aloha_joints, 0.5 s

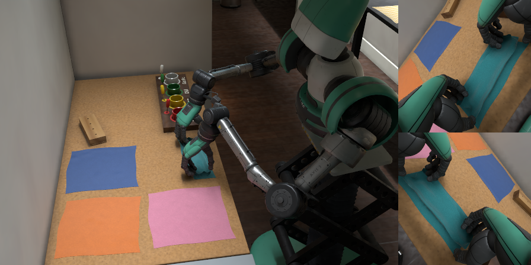R joints 31 55 -31 121 52 -83 23, 439 -214 828, -24 -9 -97, 91 33 -26, 42, tips 15 18 124, 21 75 126, 4 75 125, -13 76 122, -27 78 109. L joints 49 13 -55 106 28 -100 41, 438 -37 829, -25 10 -96, -91 33 27, 41, tips 15 -19 125, 21 -75 126, 4 -75 125, -12 -75 122, -28 -78 109. Torso joints 222. Base. Camera 603 1130 1763, -11 -82 -56, -99 14 -1
[0.849, 0.229, -0.958, 1.845, 0.485, -1.738, 0.717, 0.43, 0.015, -0.019, 0.125, 0.021, -0.075, 0.126, 0.004, -0.075, 0.125, -0.012, -0.075, 0.122, -0.028, -0.078, 0.109, 0.547, 0.962, -0.534, 2.119, 0.905, -1.445, 0.407, 0.43, 0.015, 0.018, 0.124, 0.021, 0.075, 0.126, 0.004, 0.075, 0.125, -0.013, 0.076, 0.122, -0.027, 0.078, 0.109, 0.222, 0.000, 0.000, 0.000]

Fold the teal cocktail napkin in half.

[0.845, 0.230, -0.960, 1.844, 0.482, -1.734, 0.718, 0.43, 0.015, -0.019, 0.125, 0.021, -0.075, 0.126, 0.004, -0.075, 0.125, -0.012, -0.074, 0.122, -0.028, -0.078, 0.109, 0.540, 0.965, -0.535, 2.122, 0.902, -1.440, 0.409, 0.43, 0.015, 0.018, 0.124, 0.021, 0.075, 0.126, 0.004, 0.076, 0.125, -0.013, 0.076, 0.122, -0.027, 0.078, 0.109, 0.222, 0.000, 0.000, 0.000]
